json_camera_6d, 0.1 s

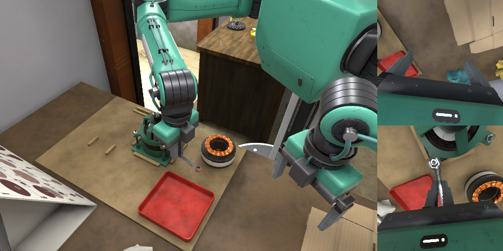R -31 71 695, -2 72 70, 66 -51 55, 10. L 207 132 492, -2 72 70, 46 62 -63, 110. Base. Camera 1446, 2 -72 -69
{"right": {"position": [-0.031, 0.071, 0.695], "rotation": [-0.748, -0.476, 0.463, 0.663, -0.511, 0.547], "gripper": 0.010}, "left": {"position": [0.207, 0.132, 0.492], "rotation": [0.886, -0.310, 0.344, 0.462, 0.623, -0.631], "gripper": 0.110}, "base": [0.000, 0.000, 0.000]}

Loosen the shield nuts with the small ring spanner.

{"right": {"position": [-0.029, 0.070, 0.692], "rotation": [-0.744, -0.478, 0.466, 0.667, -0.509, 0.544], "gripper": 0.000}, "left": {"position": [0.207, 0.132, 0.492], "rotation": [0.886, -0.309, 0.344, 0.462, 0.622, -0.632], "gripper": 0.110}, "base": [0.000, 0.000, 0.000]}
